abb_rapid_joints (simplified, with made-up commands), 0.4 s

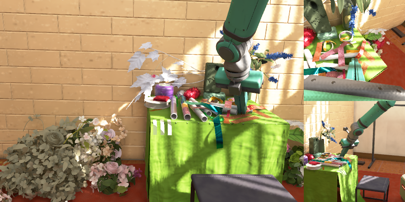R joints -8 18 51 34 -74 -21 -104, 540 -266 18, 33 -52 -79, -84 -54 0, 1. Camera -87 336 257, 89 -38 -26, -39 -92 3
MoveAbsJ [-7.8,17.7,51.4,34.3,-74.1,-21.1,-103.8], v10, fine, tool0;
g_MoveTo 1.3;

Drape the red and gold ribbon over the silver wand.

MoveAbsJ [-16.2,14.0,53.8,43.7,-59.2,-25.4,-114.1], v100, fine, tool0;
g_MoveTo 0.4;
